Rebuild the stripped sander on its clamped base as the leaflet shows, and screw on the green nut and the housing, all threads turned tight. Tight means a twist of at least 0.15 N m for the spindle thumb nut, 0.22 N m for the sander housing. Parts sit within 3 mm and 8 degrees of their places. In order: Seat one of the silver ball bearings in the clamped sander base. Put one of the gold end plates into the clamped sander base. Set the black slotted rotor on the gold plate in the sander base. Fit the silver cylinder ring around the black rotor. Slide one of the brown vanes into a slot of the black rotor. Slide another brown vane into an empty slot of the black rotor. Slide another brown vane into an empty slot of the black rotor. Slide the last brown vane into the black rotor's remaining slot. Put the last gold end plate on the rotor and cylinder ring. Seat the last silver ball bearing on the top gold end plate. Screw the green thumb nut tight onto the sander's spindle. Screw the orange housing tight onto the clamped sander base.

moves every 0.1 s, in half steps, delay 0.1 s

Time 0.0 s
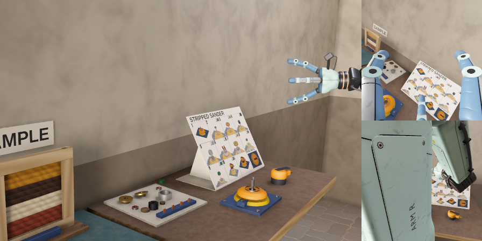C510 R597524576403508524525510596142t500418647i571541647m429541647e684464499

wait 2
B501503501
B501506503
B502510505
B503513506
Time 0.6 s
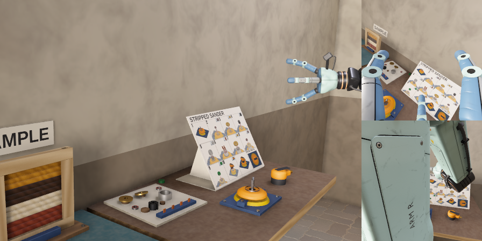C510 R595524575403508523524510597142t500418647i571541647m429541647e683464499

B503516507
B503518508
B504520510
B505523511
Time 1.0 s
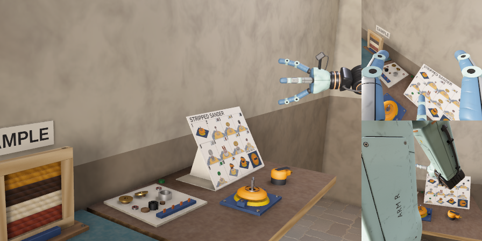C510 R587524570403508521522510597142t500418647i571541647m429541647e677464496

B505526512
B505528513
B506530514
B506532515
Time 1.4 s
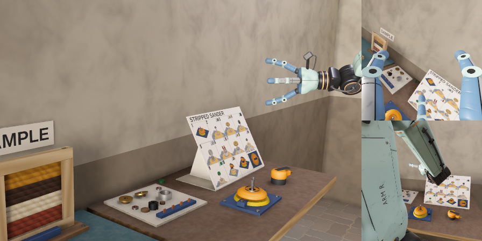C510 R573524562402508517518510598142t500418647i571541647m429541647e667464492

B507534516
B507535517
B507536517
B507538518
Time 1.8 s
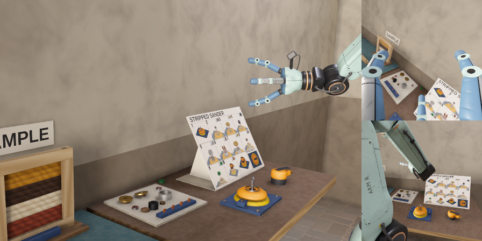C510 R557524551401508512513510599142t500418647i571541647m429541647e654464486

B507538518
B507539518
B508540518
B508540519
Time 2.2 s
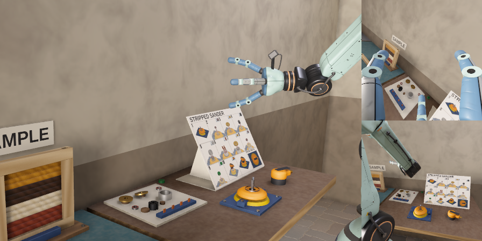C510 R539524538401508507508510599142t500418647i571541647m429541647e640464477

B507539519
B507538518
B507538518
B507538518
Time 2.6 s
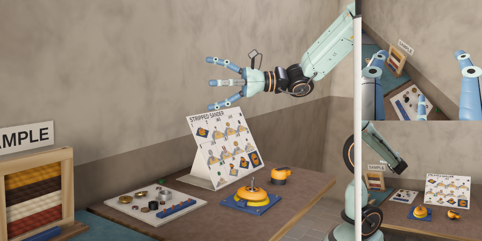C510 R522524523400508501502510599142t500418647i571541647m429541647e626464468

B507537517
B507535516
B507533516
B506531515
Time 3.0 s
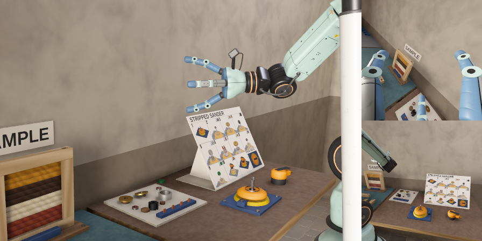C510 R506524508400508496497510599142t500418647i571541647m429541647e613464459

B506530514
B506528513
B505526512
B504523511
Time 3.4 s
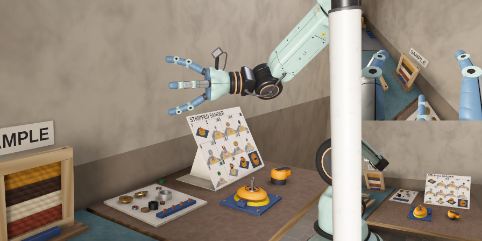C510 R494524496401508492493510599142t500418647i571541647m429541647e603464451

B504520510
B504518508
B503515507
B502512506
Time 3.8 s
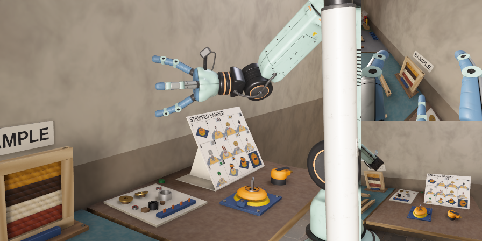C510 R487524487401508489490510599142t500418647i571541647m429541647e596464445

B502509504
B502506503
B501503502
hold
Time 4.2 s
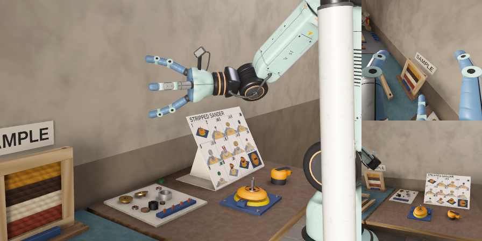C510 R483524484401508488489510599142t500418647i571541647m429541647e593464443

hold
hold
hold
hold
hold
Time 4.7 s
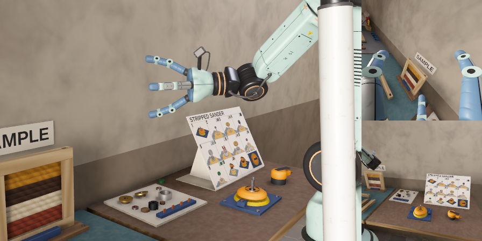C510 R484524484401508488489510599142t500418647i571541647m429541647e593464443

hold
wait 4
R479506509510490494500t500507500i494497500m506497500
R458516522523478486500t500512500i490494500m510494500
R441534541532468479500t500511500i490494500m510494500
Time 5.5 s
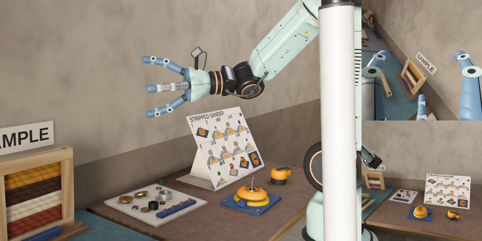C510 R481525485402511483484505599140t500422647i567539647m433539647e591464444

R435552557539460472500t500509499i491495499m509495499
R442570571544458469500t500506500i491495500m509495500
R457580583544458469500t500505500i490495500m510495500
R471586590543462470500t500506500i490494500m510494500
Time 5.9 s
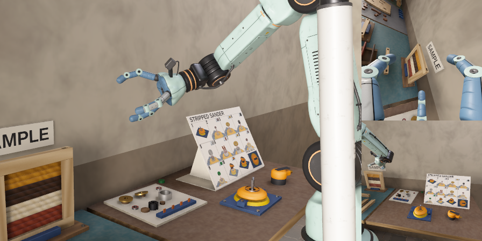C510 R469538497416539463454484587113t500434647i555532647m445532647e573466463

R482588593539466472500t500507500i490494500m510494500
R493588594538470474500t500508500i490494500m510494500
R500584594535472473500t500508500i490494499m510494499
R507582593534474475500t500508500i490494495m510494495
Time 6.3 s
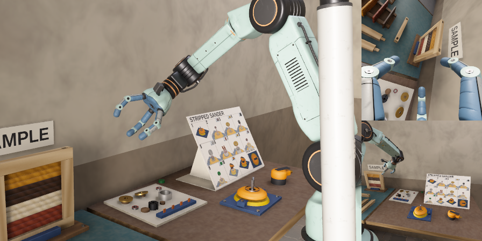C510 R466558518438566458429474565089t500442647i543525647m457525647e557476482

R510584593532476476500t500508500i490494491m510494491
R516584594532478476500t500508500i488493487m512493487
R518582594529480476500t500511495i490494490m510494490
R523582593529482476500t500512492i490495494m510495494
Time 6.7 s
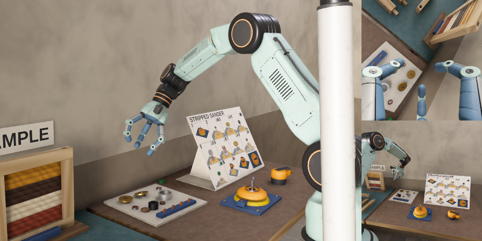C510 R470577539459585466414476544060t500452647i529517636m471517636e547488496

R524584592528482477500t500512489i493496498m507496498
R526584590529482478500t500513490
R527584589529482478500t500510493
R529580585526484478500t500508497
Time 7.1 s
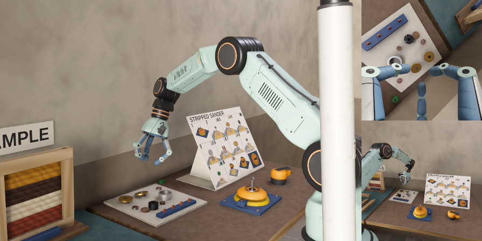C510 R476596559479596480405485527037t500469634i521512632m479512632e540503507

R530576579525486480500t500505499
R525566568520488483500t500497503i497498499m503498499
R522556555517490486500t500504498i486492491m514492491
R519544544514492488500t500503499i500500501m500500501
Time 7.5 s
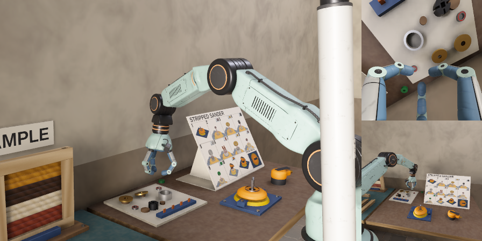C510 R483612576494600493401495515032t500473634i519511632m481511632e536517515

R511532532511494491500m497502502
R507518518
R501504504504500499500
R500498500503500500500
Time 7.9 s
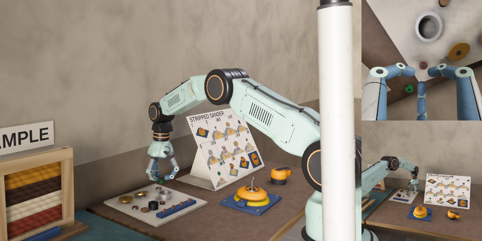C510 R486618582500600499401500511029t500477632i519511633m481511632e534524518

hold
hold
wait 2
R496514495
R496530493
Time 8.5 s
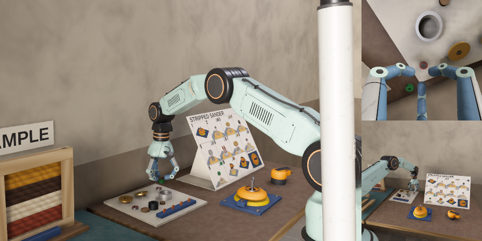C510 R485618582500600500401500511030t500477632i520512633m480512632e534524517

R496538495
R499538498
R500532500
R500522500
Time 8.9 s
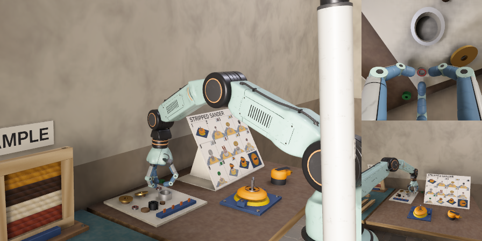C510 R485626581500600500401500511030t500477632i520512633m480512632e533527518

R500512500
hold
hold
Rt500505500i496498500m504498500
hold
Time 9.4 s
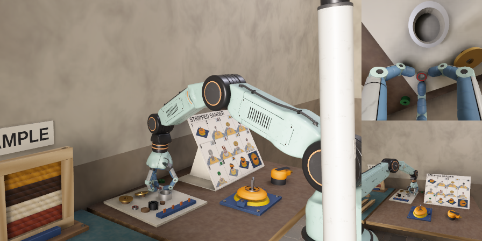C510 R485628581500600500401500511030t500477632i520511632m480512632e533529518

hold
R501504502t500503500i496498500m504497500
Rt500503500i496498500m504497500
hold
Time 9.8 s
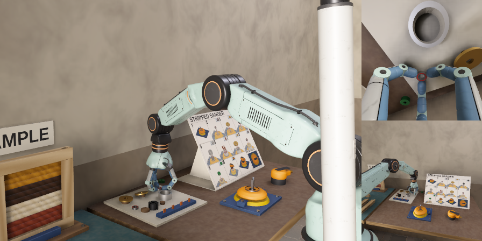C510 R485628581500600500401500511021t500482632i516510632m484510632e533529518

Rt500499500i498499500m499500500
Rt500503498i495497497m505497497
Rt500507495i489494492m511493492
Rt500511493i485491489m516491488
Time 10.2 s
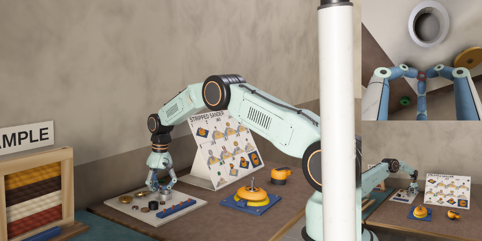C510 R485628581500600500401500511018t500483632i515508632m485509632e533529518

Rm514492490
hold
Ri487492490
hold
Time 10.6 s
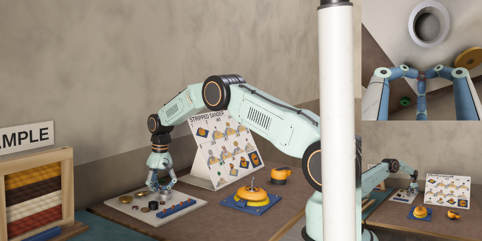C510 R485629581500600500401500511016t500484631i513508631m486508631e533529518

hold
R500482500
R502458499
R506432498
R514416498
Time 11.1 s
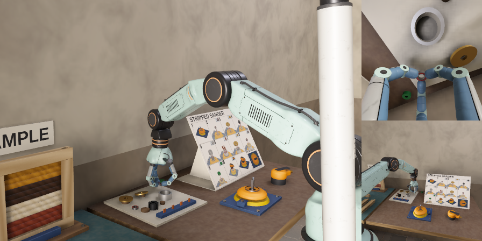C510 R485622581500600500401500511016t500484631i513508631m486508632e533526518

R539412494
R565416487
R591438481
R607468478499500498500
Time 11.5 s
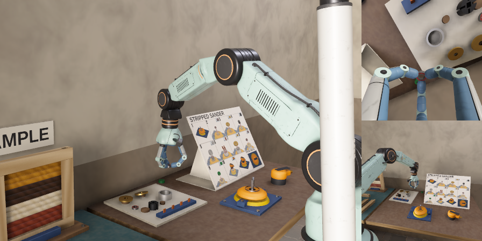C510 R495604579499600501401499511016t500484631i513508631m486508632e540510513

R614488478
R617498478
R617500478
R617500478
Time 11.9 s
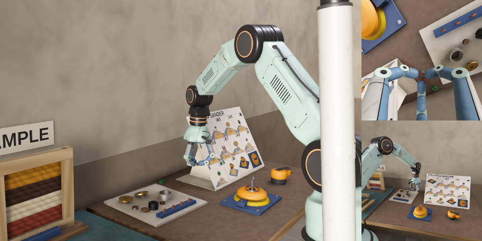C510 R521602574499600500401499511016t500484631i513508631m486508632e552494508

R619500477
R616500476
R610500479
R601502481
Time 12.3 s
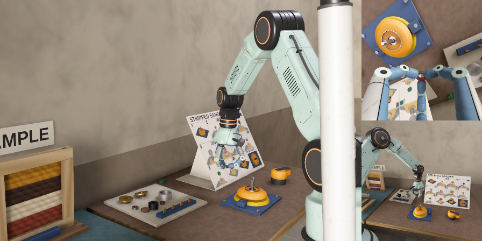C510 R546601569499600500401499511016t500484631i513508631m486508632e564485503

R585500484
R571502485
R549510490
R530516496
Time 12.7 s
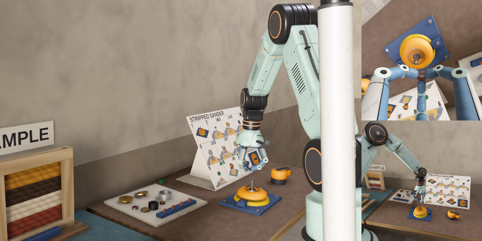C510 R564602565499600500401499511016t500484631i513508631m486508632e571481500

R514510498
hold
hold
hold
hold
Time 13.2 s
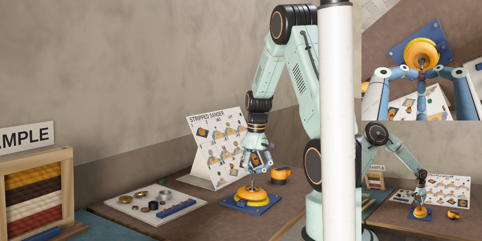C510 R567604564500600500401500511016t500484631i513508631m486508632e573481501

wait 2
R499504498t500515490i482488484m521489483
R502506496t500516488i480486481m523488480
R503508495t500517488i479486481
R502508496m523488479
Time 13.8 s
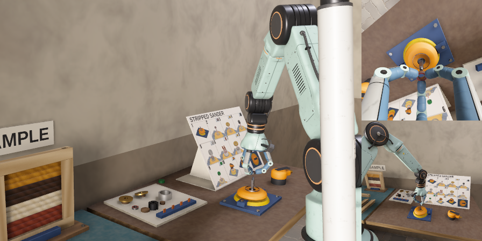C510 R567604564500600500401500511016t500484631i514508631m486508632e573482501

R500510497
R500512500t500517487i479486480
R500512500
R500510500
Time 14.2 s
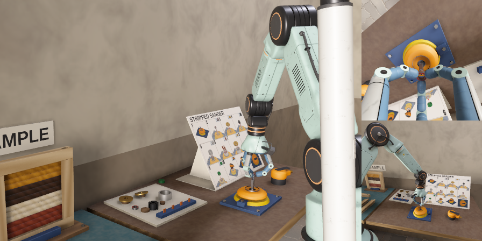C510 R567607563500600500401500511016t500484632i513508632m486508632e573482502

R500510500
R500512500
R500512500
hold
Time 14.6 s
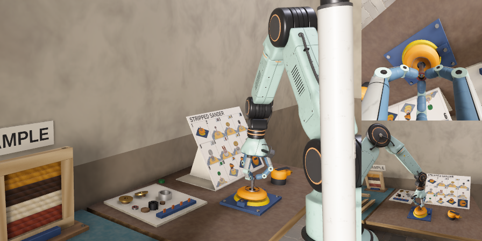C510 R567609563500600500401500511016t500484632i513508632m486508632e572483504

R500502500
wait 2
R500502500
R500504500
R500506500
R500508500
R500510500
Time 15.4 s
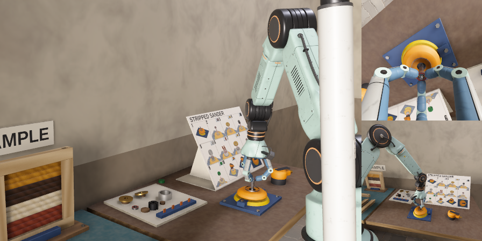C510 R567610563500600500401500511016t500484631i513508631m486508632e572484504

hold
R500512500
R500514500
R500514500
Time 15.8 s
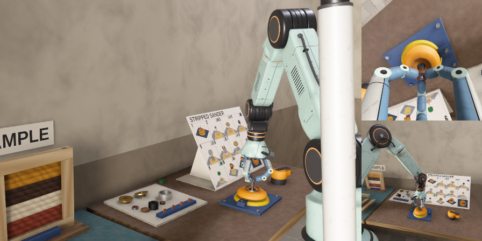C510 R567611563500600500401500511016t500484631i513508631m486508632e572484504

R500514500
R500514500
R499514498
R499518498
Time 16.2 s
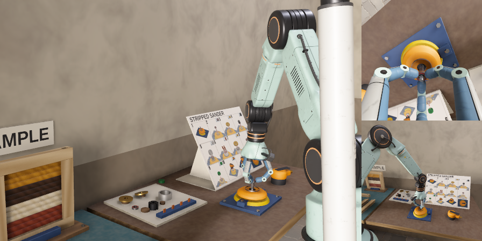C510 R567612564500600500401500511016t500484631i513508631m486508632e572484505

R500522500
R500522500
R499522498
R499522498
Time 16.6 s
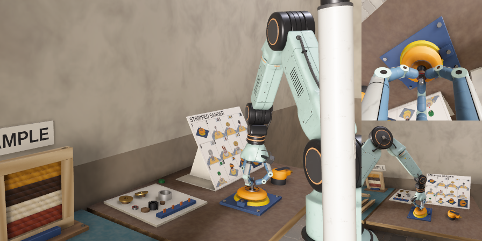C510 R567614564500600500401500511016t500484631i513508631m486508632e572485506

R500522500
R500524500
R499524498
R499522498
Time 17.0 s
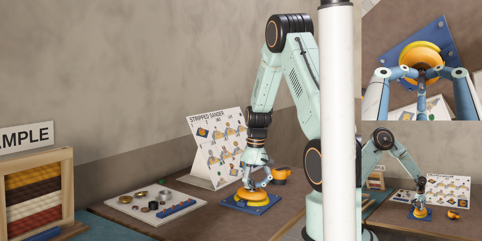C510 R567617564500600500401500511016t500484631i513508631m486508632e572487508

R499522498
R499520498
hold
R500512500
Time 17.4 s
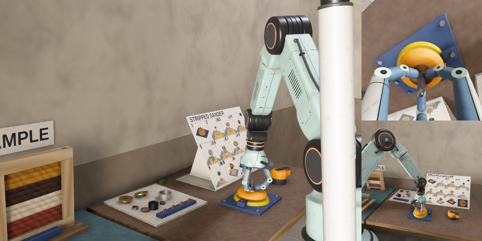C510 R567619563500600500401500511016t500484631i513508631m486508631e571488509

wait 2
R500506500t500509494i488491491m513493491
R500502500t500501500i499500500m501500500
Rt500498500i502501500m498501500
R500500500t500496500i504502500m496502500
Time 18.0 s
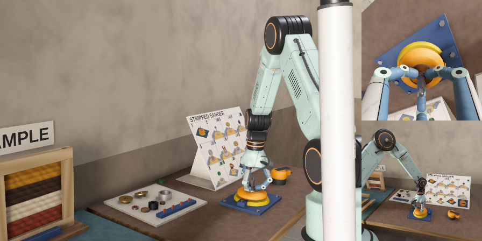C510 R567619563500600500401500511016t500483632i514508632m486508632e571488509

R500496500t500493500i506503500m494503500
R500492500t500494501i506503501m495504501
R500490500t500497501i504502501m497502501
R500490500499500498500
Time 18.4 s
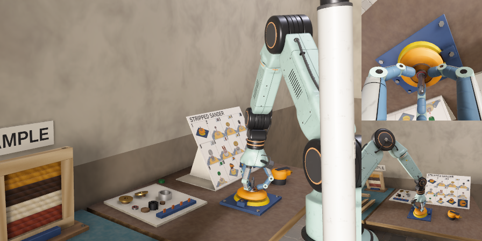C510 R567618563500600500401500511029t500477632i520511632m480511632e571487509

R500494500
hold
hold
R500500500
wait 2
R500502500t500506500i496498500m504498500
hold
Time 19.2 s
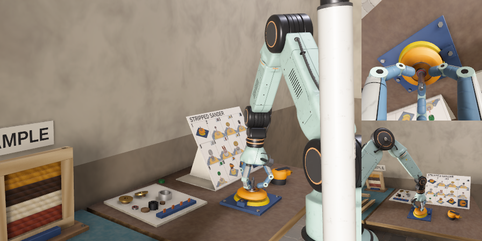C510 R567616563501600499401501511031t500477633i520512632m480511633e571487508

R500502500i496498500m504498500
R500502500t500503500i496498500m504498500
Rt500503500i496498500m504498500
R500502500t500499499i499499499m501499499
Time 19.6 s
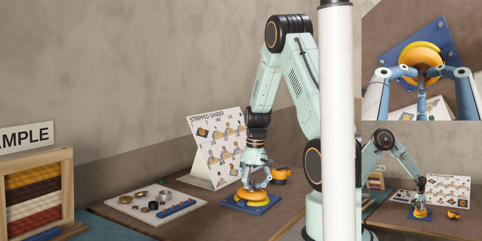C510 R567617563501600499401501511020t500483633i516509632m484509633e571487508

R500502500t500502498i496497497m504497497
R500504500t500500499i499499499m502499499
Rt500504499i496498498m505497498
R500502500t500505498i494497497m506497497
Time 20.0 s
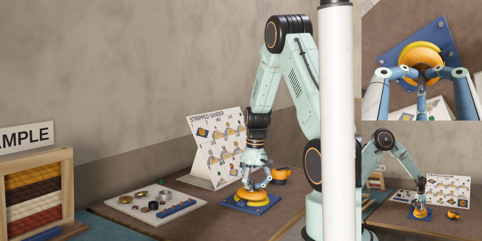C510 R567617564501600499401501511013t500484631i513507631m488507631e571487508

R500502500t500505498i493496496m507496496
R500504500i495497498
Rt500502500i499500500m502498499
Rt500500501i501501502m500500501
R500504500
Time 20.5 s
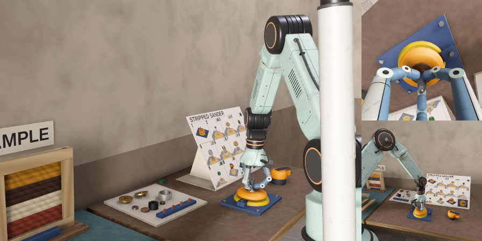C510 R567618564501600500401501511007t500487631i509506630m491506630e571488509

R500506500m499500501
Rt500499501
R500508500i501501501
Ri502501501m498500501
R500510500t500499502m498500502
Ri501500501m499500502
R500510500t500500501i499499500m501499500
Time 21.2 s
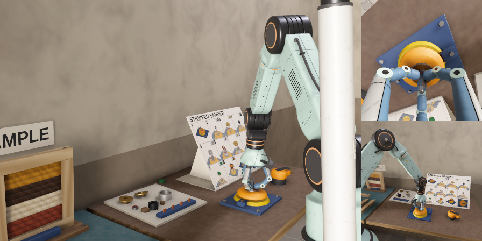C510 R567618564501600500401501511008t500487630i510506630m490506630e571488509

R500512500t500501501i498499500m502498500
hold
R500514500
hold
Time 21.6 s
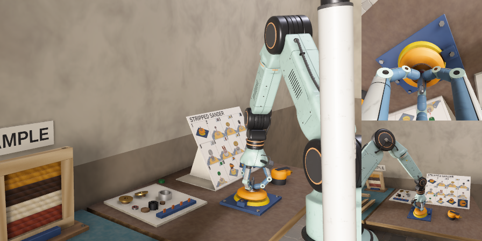C510 R567618564501600500401501511007t500487630i509505629m490506630e571488509

R499516498
R499516498498500501500
R500516500i500500501m501499501
R500518500
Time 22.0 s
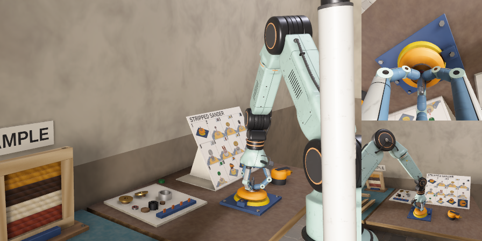C510 R567618564500600500401500511006t500487630i509505629m491505629e571488509

Rm501499501
R499518498t500501501i499499501m502499501
Rt500502500i498499500m502498500
Rm503498500
R500518500
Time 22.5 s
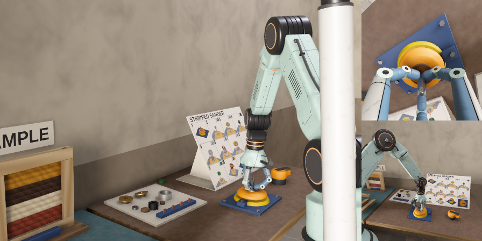C510 R567619564500600500401500511006t500488630i509505628m491505628e571488509

Rt500503500i497498500m504498500
Ri496498499m504497499
R499518498
R499520498
hold
R500520500t500504499m505497499
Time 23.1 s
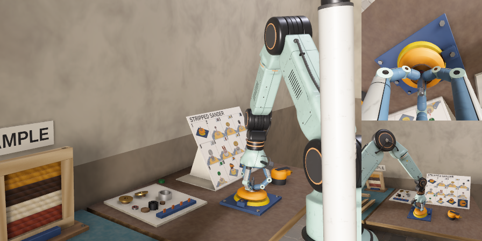C510 R567619564500600500401500511006t500488629i509505628m491505628e571488510

R500522500i495497499
hold
R499524498
hold
hold
R500526500
hold
R500528500
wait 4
R500530500
hold
R500532500
